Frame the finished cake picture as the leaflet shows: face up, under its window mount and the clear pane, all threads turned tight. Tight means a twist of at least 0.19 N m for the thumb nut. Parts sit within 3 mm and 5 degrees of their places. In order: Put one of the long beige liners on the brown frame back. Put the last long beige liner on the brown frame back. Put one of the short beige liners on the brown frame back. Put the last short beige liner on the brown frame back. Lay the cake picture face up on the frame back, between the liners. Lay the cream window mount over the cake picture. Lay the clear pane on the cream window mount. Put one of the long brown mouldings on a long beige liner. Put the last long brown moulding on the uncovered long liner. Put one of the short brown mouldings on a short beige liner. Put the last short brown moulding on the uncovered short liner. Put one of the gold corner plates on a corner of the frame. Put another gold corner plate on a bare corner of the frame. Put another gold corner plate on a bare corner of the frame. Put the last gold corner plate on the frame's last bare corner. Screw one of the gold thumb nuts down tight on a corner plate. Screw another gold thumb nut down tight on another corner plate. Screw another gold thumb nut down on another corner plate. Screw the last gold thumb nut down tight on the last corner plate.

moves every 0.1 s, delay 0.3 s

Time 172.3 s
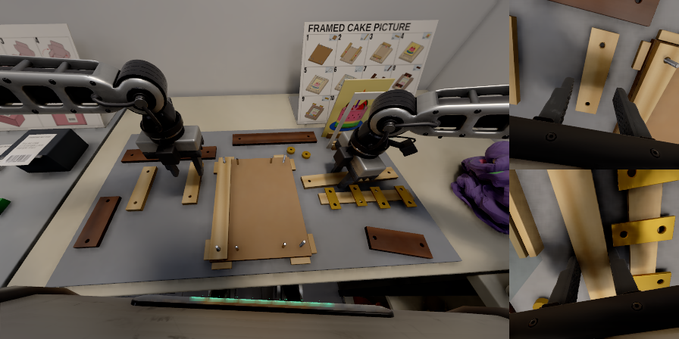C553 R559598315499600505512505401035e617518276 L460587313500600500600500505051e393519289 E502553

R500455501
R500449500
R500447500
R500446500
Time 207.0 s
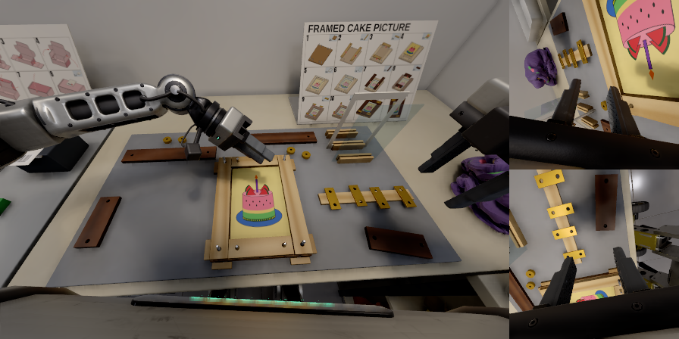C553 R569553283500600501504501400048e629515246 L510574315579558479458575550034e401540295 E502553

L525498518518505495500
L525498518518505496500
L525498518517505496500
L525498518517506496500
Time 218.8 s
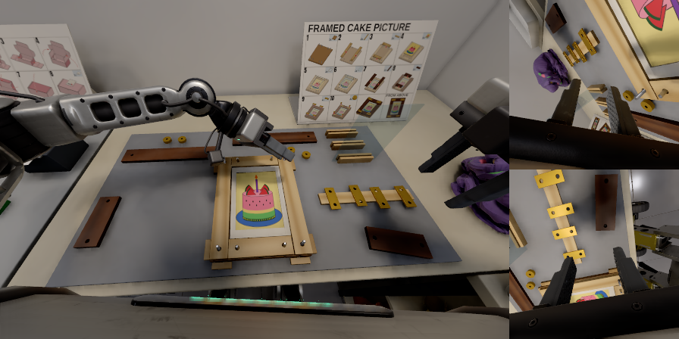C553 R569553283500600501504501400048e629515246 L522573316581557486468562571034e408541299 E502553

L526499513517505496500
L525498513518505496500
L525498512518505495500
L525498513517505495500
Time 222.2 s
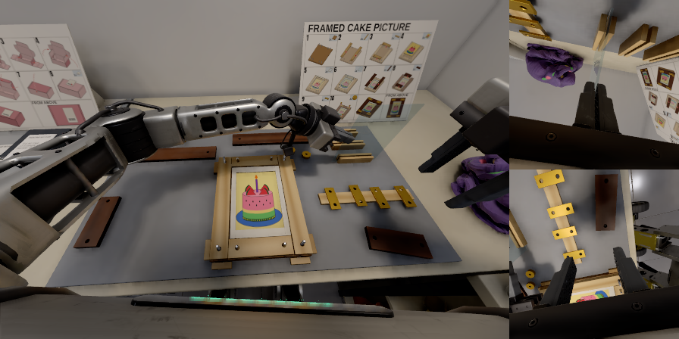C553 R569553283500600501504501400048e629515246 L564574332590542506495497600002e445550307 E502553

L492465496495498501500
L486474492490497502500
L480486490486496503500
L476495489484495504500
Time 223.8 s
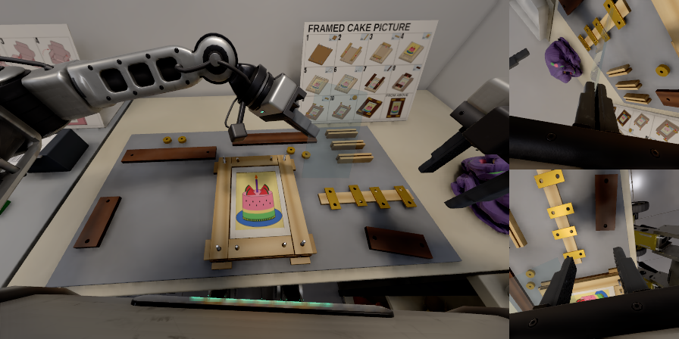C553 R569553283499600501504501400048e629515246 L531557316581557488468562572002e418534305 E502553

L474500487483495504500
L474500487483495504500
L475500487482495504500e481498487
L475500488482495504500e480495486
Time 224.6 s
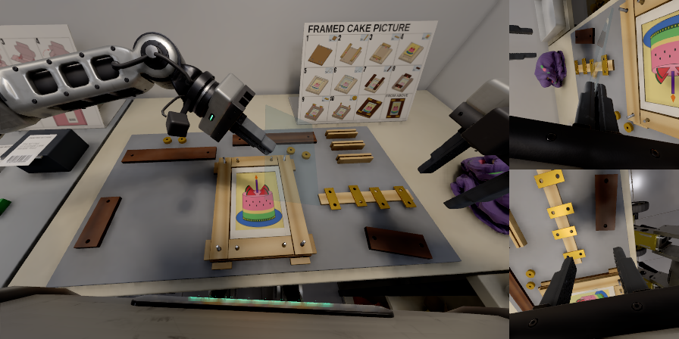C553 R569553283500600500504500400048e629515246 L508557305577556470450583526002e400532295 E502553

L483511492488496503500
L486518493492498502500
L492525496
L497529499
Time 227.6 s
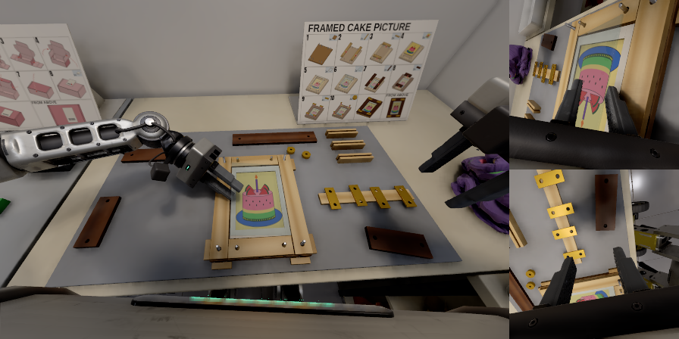C553 R569553283500600501504501400048e629515246 L491586299576552462443582497030e389544282 E502553

hold
hold
hold
R495503507500500500514e497492507 L500492500
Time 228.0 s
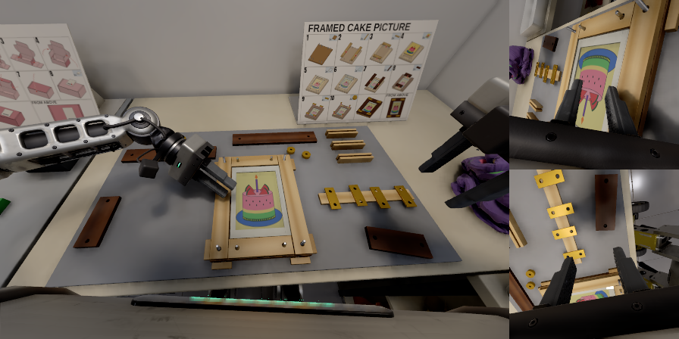C553 R569553283500600501504501400048e629515246 L488583298576552462443582497030e387543279 E502553

R489506516 L499484500
R481510527 L495477502502502501500
R474513536 L492476503504505502500
R471515542 L491483504507509504500
R469516545500500500500e472486546 L490493504510513505500
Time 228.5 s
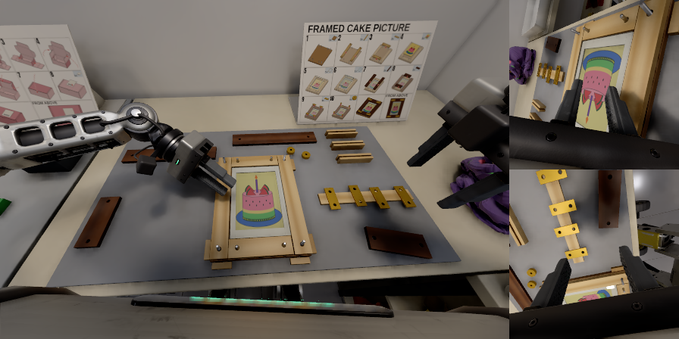C553 R567554286500600501504501400062e628512249 L488580299576552462443582497030e386542279 E502553

R469516545 L488499505511514505500e505490509
R469515545 L486501505511514505500e505491508
R469516545 L486502506511514505500
R469516545 L486502506511514506500
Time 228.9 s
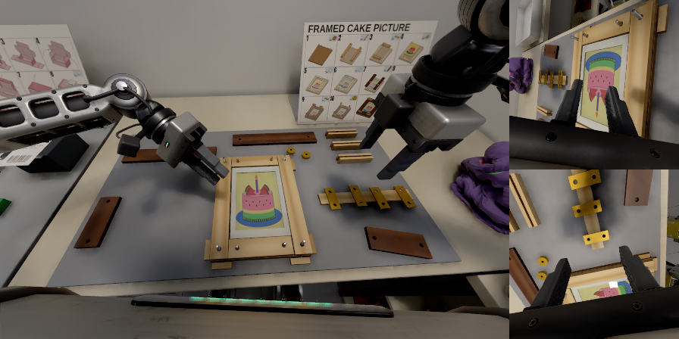C553 R555560303500600500505500400062e618506269 L484573300568560458439578513030e387537281 E502553

R469516545 L486502506511514506500
R469515544 L486502506511514505500
R469516544 L486502507511514505500
R469516545 L486502508512513505500
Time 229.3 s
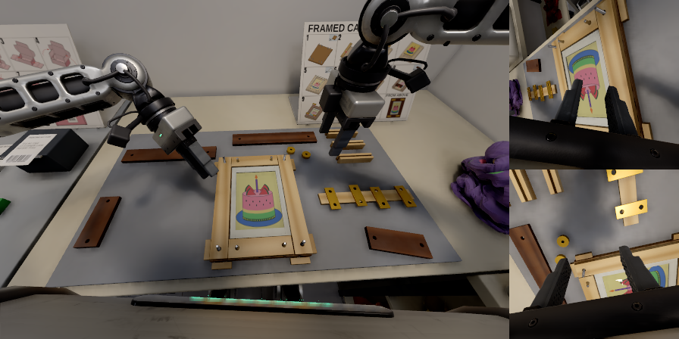C553 R542567322500600499504499400062e603505286 L478573302554572456439569538030e389534284 E502553

R470515544 L486502507511513505500
R472514541 L486501507511514506500
R479510530 L486501508511514506500
R487506519 L486501508511514505500
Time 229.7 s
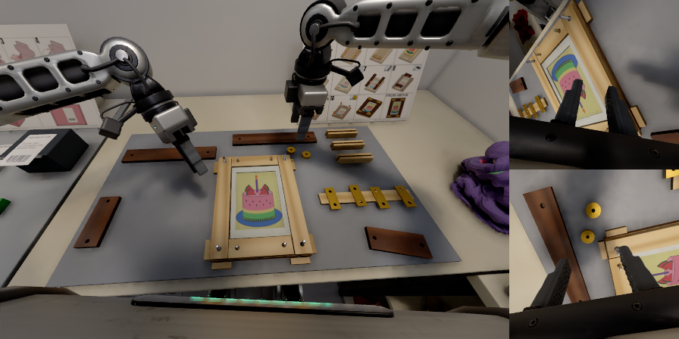C553 R528574342500600499504499400062e585510299 L472574306540583460444556561030e391531286 E502553

R493503510 L486501507511514505500
R497501506 L486501507511514505500
R499500503 L486501508511513506500
L486501509512513506500
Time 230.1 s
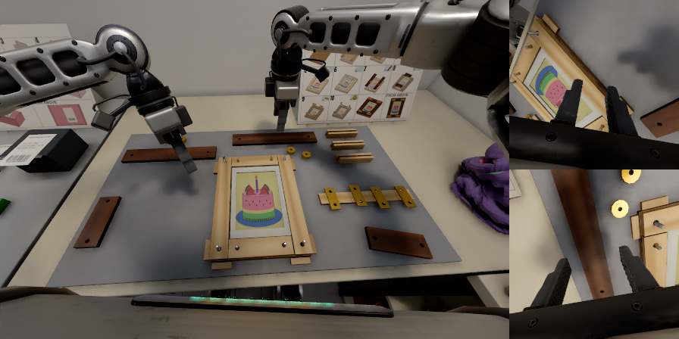C553 R519579355500600499504499400062e570515305 L465575309525591468455540580030e391529287 E502553

L487501509512514505500
L486501508511514505500
L487500508510513505500
L489500508509511505500e498494497
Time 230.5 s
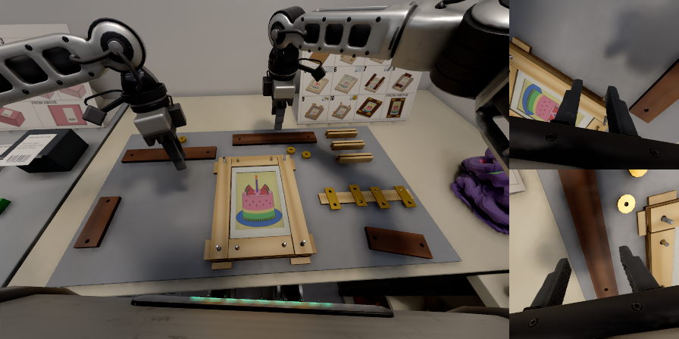C553 R518579356500600500505500400062e568516305 L459575313512597481471522593030e391528287 E502553

L492500506507508504500
L495500504505506502500
L497500502503504501500
L498500501
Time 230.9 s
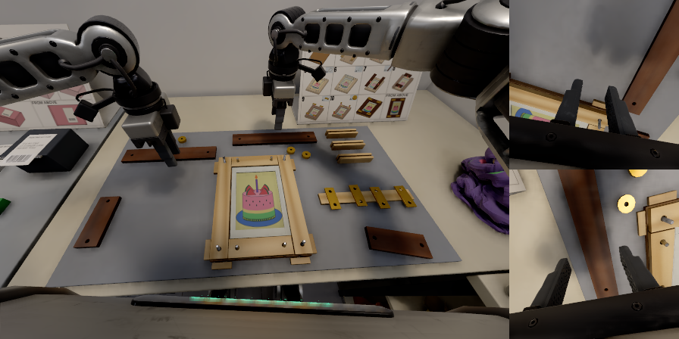C553 R518579356500600500504500400062e568516305 L454575316502600495489506599030e389526285 E502553

hold
hold
hold
R500505500
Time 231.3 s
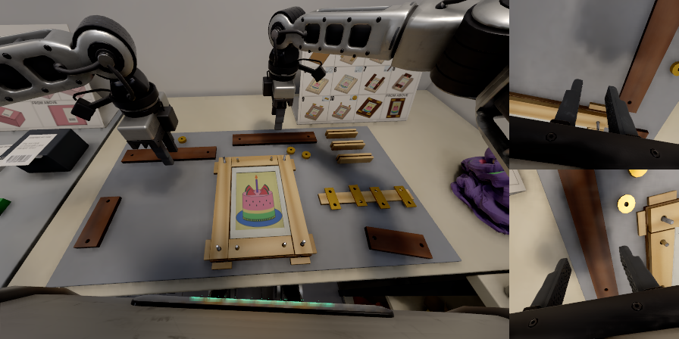C553 R518579356500600500504500400062e568516305 L452575317500600500495500600030e388526284 E502553

R500512500
R500523500500499500500
R500530500
R500531501
R500526501
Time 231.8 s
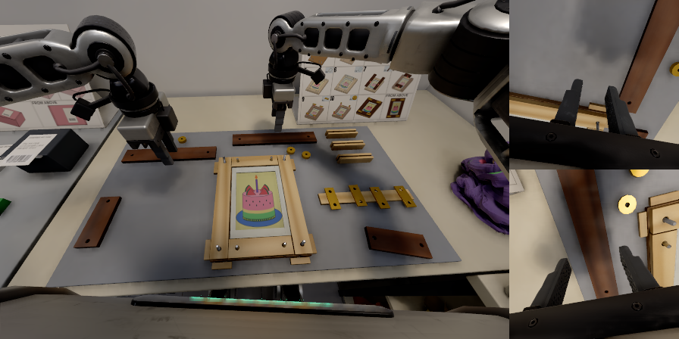C553 R518582356500600500504500400062e568517305 L452575317500600500495500600030e388526284 E502553

R500520500
R500514499e497503501
R500507500e497500501
hold
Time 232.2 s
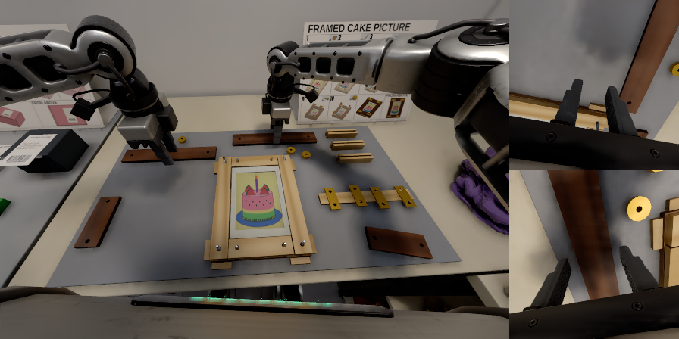C553 R518594357500600500505500400062e567524306 L452575317500600500495500600030e388526284 E502553

hold
R500499500500500500460
R500500500500500500460
R500500500500500500460
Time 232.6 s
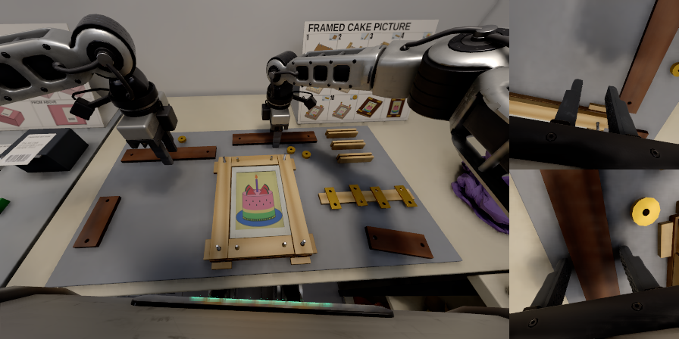C553 R518598356500600500505500400062e566524306 L452575317500600500495500600030e388525284 E502553

R500500500499500500490
R500499500500500500490
R500492500500500500490
R500483499
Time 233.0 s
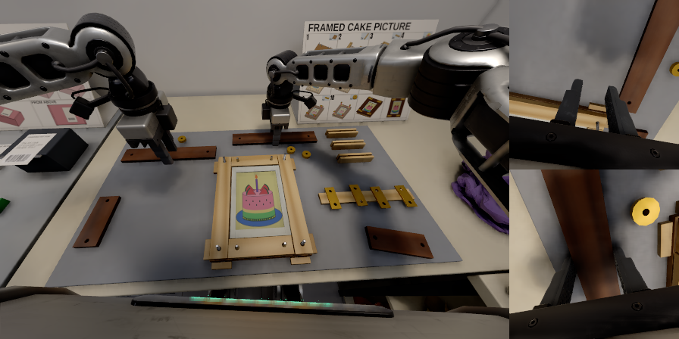C553 R518597357500600500505500400047e566524306 L452575317500600500495500600030e388525284 E502553

R500469496
R501461492500498500500
R502470488500491500500
R502485485500485500500
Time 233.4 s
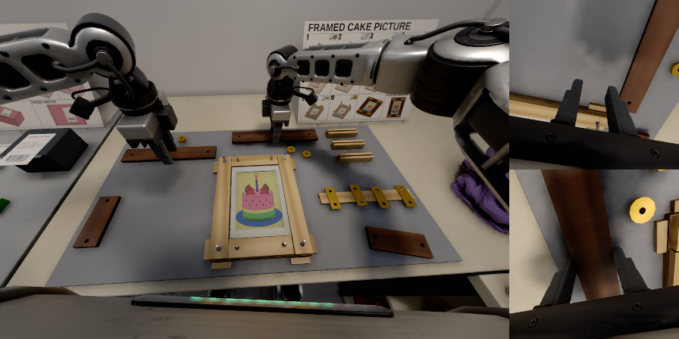C553 R518594356500600500505500400047e567522306 L452575317500600500495500600030e388525284 E502553

R502495482499482500500
R502498479499481500500
R503499478500481500500
R503499478500482500500
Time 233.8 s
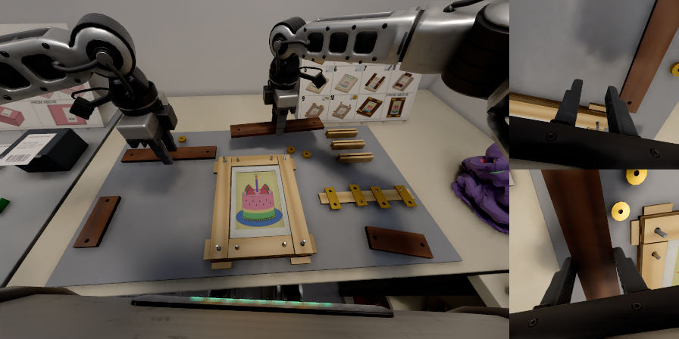C553 R519582352500600500518500402047e572515304 L452575317500600500495500600030e388525284 E502553

R503500477500482500500
R502500477500482500500
R502500477499482500500
R503500477499481499500
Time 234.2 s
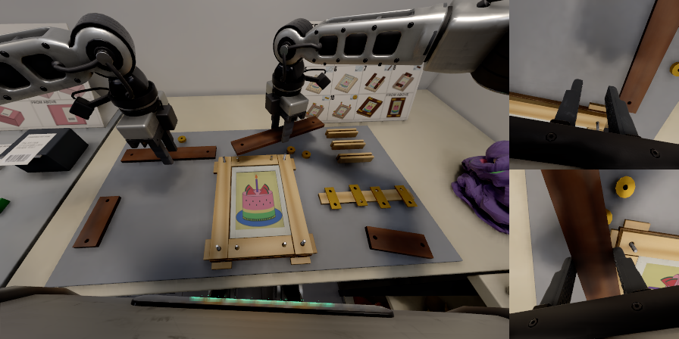C553 R520581342500600500544500410047e579514302 L452575317500600500495500600030e388525284 E502553

R503500477500481500500
R503499477500482500500
R503499477499482500500e508496496
R503500478499482500500e507495496
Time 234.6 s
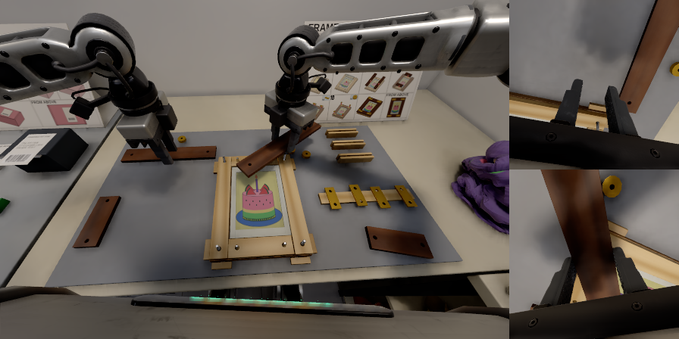C553 R521581332500600500568500426047e584513300 L452575317500600500495500600030e388525284 E502553

R502500477500482500500
R502500477500482500500
R503500477500481500500
R503500477500481500500
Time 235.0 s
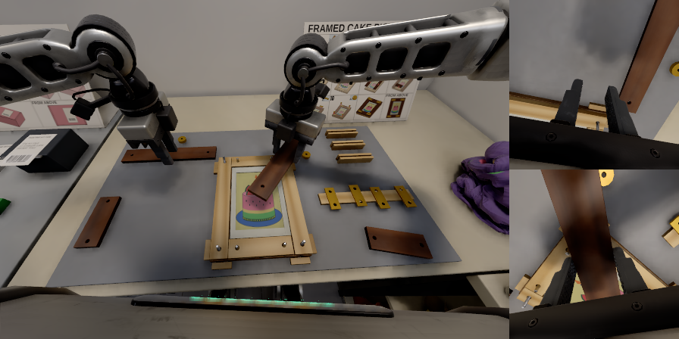C553 R522582322500600500585500448047e588512298 L452575317500600500495500600030e388526284 E502553

R503499477499482500500
R503499478499482500500
R502500479500482500500
R502501480500484500500
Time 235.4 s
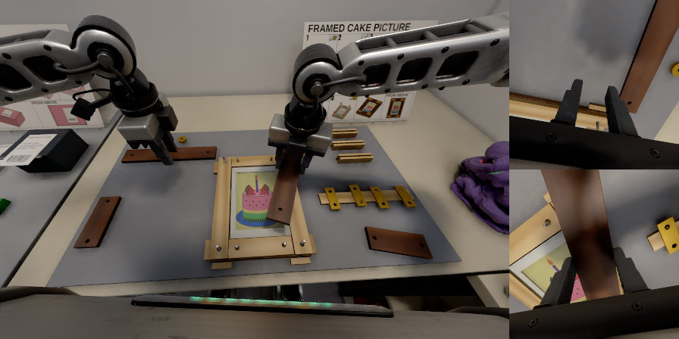C553 R523582312500600500597500474047e592512296 L452575317500600500495500600030e388526284 E502553

R502504486499490500500
R501507493499495500500
R500506497
R500503499500499500500
